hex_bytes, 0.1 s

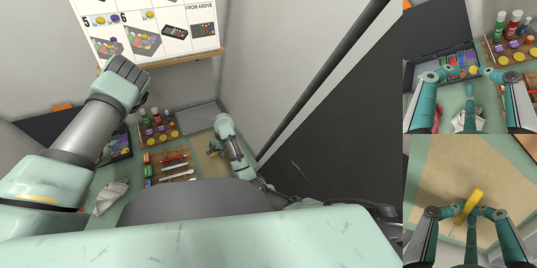R 89 684 361, -1 100 0, -37 0 93, 10, tips 0 -20 146, 5 8 143, -5 8 142. L -402 517 298, -27 65 71, 85 -20 50, 39, tips 0 28 147, 24 -14 146, -24 -14 146. Base. Head -5 55. Camera 1533, 0 82 57, 100 0 0

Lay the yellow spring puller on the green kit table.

800800800800800800E88800800800800800800800800800800800800800800800B8E800800800800800800800800800800800800800800
